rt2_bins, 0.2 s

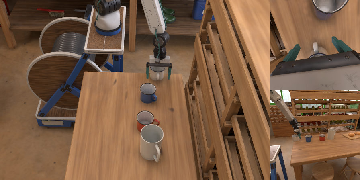R 552 -473 824, 0 -30 -95, -100 0 0, 110. Camera 394 -1707 2012, 2 69 -73, 100 1 3

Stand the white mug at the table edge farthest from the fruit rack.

0 128 127 117 128 128 128 93
